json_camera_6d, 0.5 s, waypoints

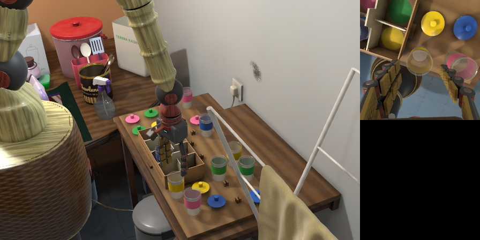R -17 147 1449, 5 83 56, 71 37 -60, 69. Base. Camera 1085, -5 -83 -56
{"arm": {"position": [-0.017, 0.147, 1.449], "rotation": [0.707, -0.426, 0.565, 0.706, 0.370, -0.604], "gripper": 0.069}, "base": [0.000, 0.000, 0.000]}

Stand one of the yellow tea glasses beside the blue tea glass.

{"arm": {"position": [-0.014, 0.184, 1.474], "rotation": [0.708, -0.425, 0.564, 0.705, 0.368, -0.607], "gripper": 0.069}, "base": [0.000, 0.000, 0.000]}
